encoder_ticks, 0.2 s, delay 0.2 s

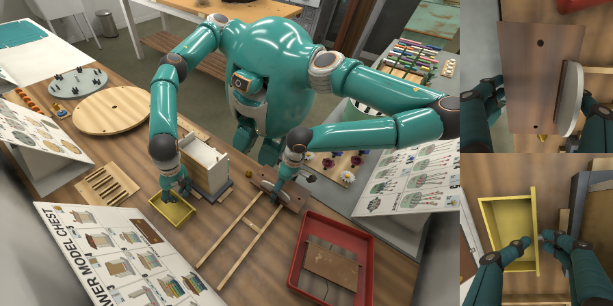R joints 105 9 -90 39 -77 78 48, 565 65 37, 1 0 -100, -100 -3 -1, 17, tips 0 -17 146, 12 16 146, -12 17 147. L joints 78 94 -82 138 -98 69 64, 304 305 31, 0 1 -100, 100 0 0, 103, tips 0 63 146, 12 -58 147, -12 -57 147. Torso joints 468. Base. Camera 728 418 668, -50 -42 -76, -66 75 1
3238,2154,1018,2496,1175,2941,2597,17,0,-17,146,12,16,146,-12,17,147,2934,3120,1113,3622,936,2832,2774,103,0,63,146,12,-58,147,-12,-57,147,468,0,0,2048

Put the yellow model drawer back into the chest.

3238,2154,1018,2496,1175,2941,2597,10,0,-11,146,12,12,146,-12,12,147,2934,3119,1113,3621,937,2832,2773,84,0,42,147,12,-43,148,-12,-41,148,468,0,0,2048
